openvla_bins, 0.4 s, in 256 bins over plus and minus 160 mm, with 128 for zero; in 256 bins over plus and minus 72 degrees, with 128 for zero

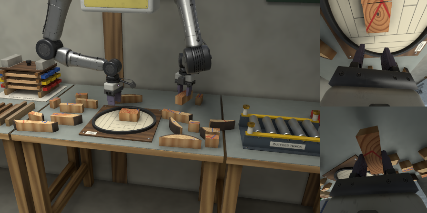R 129 -76 1511, -1 91 40, 84 23 -49, 39. L -228 -29 1435, -2 92 40, -41 36 -84, 43. Base. Camera 1454, 2 -92 -40

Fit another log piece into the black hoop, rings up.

63 136 94 129 78 106 82 47 113 156 127 171 147 118 128 128 128
